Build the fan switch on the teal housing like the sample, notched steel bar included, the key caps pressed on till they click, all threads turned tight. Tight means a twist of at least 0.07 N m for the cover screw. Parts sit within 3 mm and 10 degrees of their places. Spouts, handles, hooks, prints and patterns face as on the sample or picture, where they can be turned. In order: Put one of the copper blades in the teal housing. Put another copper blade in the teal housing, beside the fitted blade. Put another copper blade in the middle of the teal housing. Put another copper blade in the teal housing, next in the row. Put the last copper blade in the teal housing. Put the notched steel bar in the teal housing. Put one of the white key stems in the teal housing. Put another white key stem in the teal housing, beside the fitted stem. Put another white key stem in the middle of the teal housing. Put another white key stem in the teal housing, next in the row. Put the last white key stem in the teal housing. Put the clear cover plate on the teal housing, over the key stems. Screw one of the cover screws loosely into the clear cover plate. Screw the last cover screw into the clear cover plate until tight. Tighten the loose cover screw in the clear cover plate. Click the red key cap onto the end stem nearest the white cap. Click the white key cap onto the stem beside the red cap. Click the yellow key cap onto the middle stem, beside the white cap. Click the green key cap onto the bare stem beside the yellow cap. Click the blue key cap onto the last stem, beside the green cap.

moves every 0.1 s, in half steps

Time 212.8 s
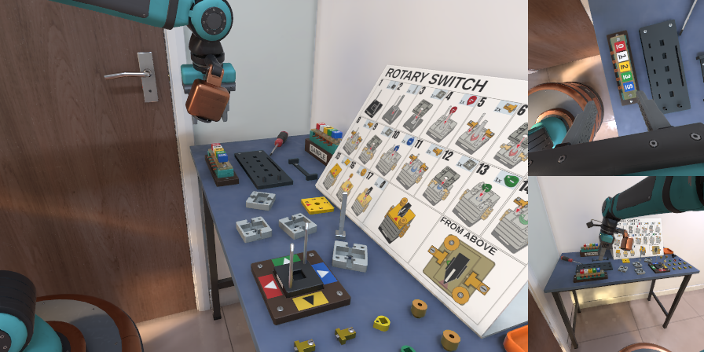C524 R466543438491595529595499531060

hold
hold
hold
hold
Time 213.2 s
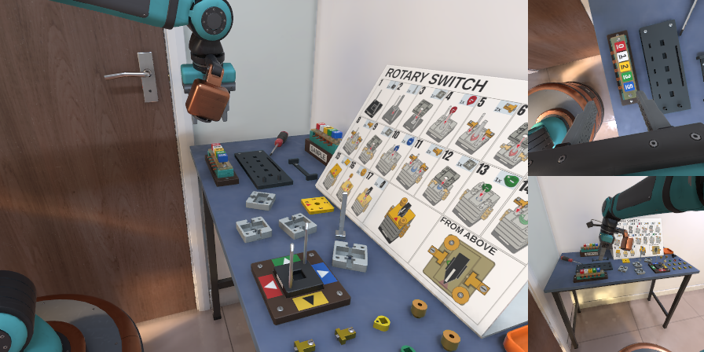C524 R466543438491595529595499531060

hold
hold
hold
hold
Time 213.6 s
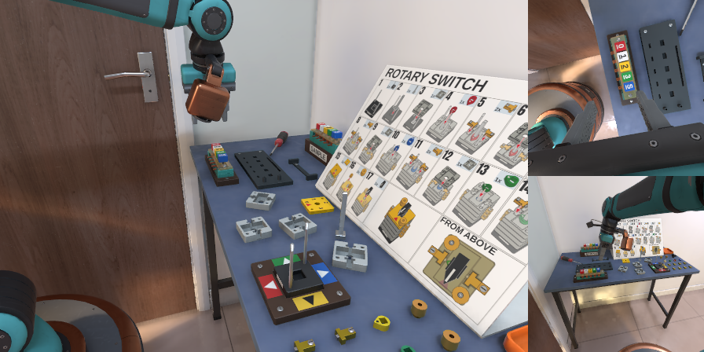C524 R466543438491595529595499531060

done
